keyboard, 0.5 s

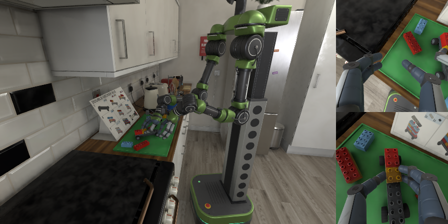R -154 493 964, -67 74 -6, -31 -20 93, 23, tips 0 -18 143, 12 22 146, -12 23 146. L -39 436 811, -56 78 -26, -32 9 94, 42, tips 0 31 145, 12 -29 147, -12 -29 147. Base. Camera 1460, 0 35 94, 100 0 0

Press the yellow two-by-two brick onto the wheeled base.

R> a1 r13 k2 l1 z6 thumb 0 -28 13 index 0 27 9 middle 0 30 10 L> a1 f1
